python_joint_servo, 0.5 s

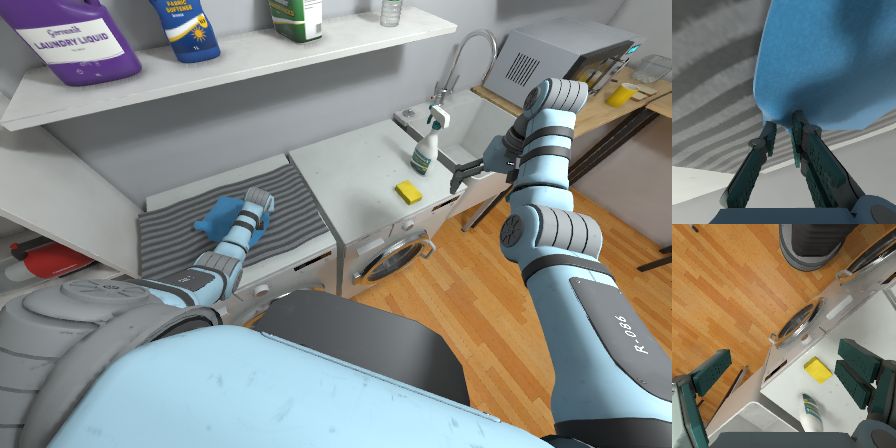R joints 70 0 45 0 -115 0, 552 -212 1126, 0 0 -100, 0 100 0, 120. L joints 23 19 63 -5 -59 19, 501 441 882, 42 40 -82, -40 89 22, 19. Torso joints 488. Camera 87 21 1556, 53 16 -83, 30 -95 0
right.servo_j([1.218, 0.000, 0.788, 0.000, -2.007, 0.001])
right.gripper.move(0.120)
left.servo_j([0.393, 0.328, 1.097, -0.093, -1.025, 0.334])
left.gripper.move(0.019)
torso.move(0.488)

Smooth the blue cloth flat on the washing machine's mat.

right.servo_j([1.223, 0.000, 0.776, 0.000, -2.000, 0.001])
left.servo_j([0.395, 0.329, 1.085, -0.083, -1.012, 0.334])
left.gripper.move(0.005)
